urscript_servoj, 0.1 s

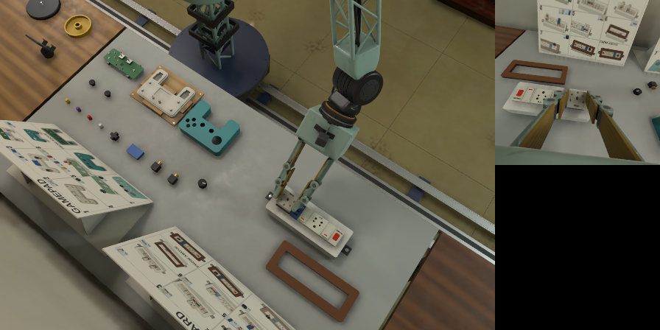R joints 24 62 96 91 -40 -32, 773 -572 83, -1 -71 -71, -100 1 0, 46. Torso joints 228. Base. Camera 925 -903 1124, -26 30 -92, 80 60 -3
servoj([0.4196, 1.0853, 1.6668, 1.5796, -0.7058, -0.5654])
rq_move(188)
set_torso([0.228])
set_base([0.000, 0.000, 0.0000])

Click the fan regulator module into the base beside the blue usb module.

servoj([0.4194, 1.0884, 1.6657, 1.5768, -0.7063, -0.5622])
rq_move(202)
set_base([0.000, 0.000, -0.0001])
